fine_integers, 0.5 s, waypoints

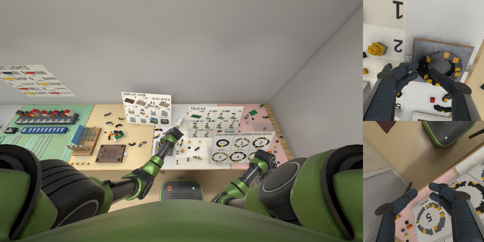R 223 -500 132, 0 0 -100, 54 84 0, 23, tips 0 -21 146, 12 19 147, -12 19 147. L 427 107 61, -1 -2 -100, -6 100 -2, 21, tips 0 20 146, 12 -18 147, -12 -18 146. Base. Head 0 59. Camera 100 -1 1006, 51 0 -86, 0 -100 0
22274,-50031,13180,-8817,-30118,-20,2269,0,-2064,14580,1151,1897,14672,-1152,1931,14676,42744,10688,6096,911,-31345,294,2076,0,1973,14569,1151,-1803,14672,-1152,-1824,14647,0,0,0,8,10297

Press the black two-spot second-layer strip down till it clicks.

22274,-50001,13195,-8817,-30120,-9,2276,0,-2085,14580,1151,1944,14701,-1151,1969,14732,42594,12372,5088,918,-31348,292,2085,0,2034,14568,1152,-1814,14667,-1152,-1788,14641,1,2,2,-1,10297
